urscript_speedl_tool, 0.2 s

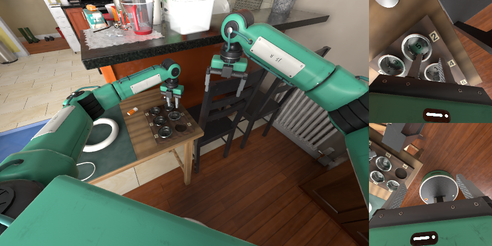R 148 309 457, 0 100 0, 96 0 -29, 110. L -63 498 598, -1 100 0, 94 0 -33, 36. Camera 560, 0 74 68, 100 0 0

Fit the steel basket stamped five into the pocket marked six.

speedl(in_tool([0.000, 0.001, 0.000, 0.00, 0.00, 0.00]), a=5) # right
rq_move(0) # right
speedl(in_tool([0.026, 0.003, 0.009, 0.00, 0.00, 0.00]), a=5) # left
rq_move(172) # left
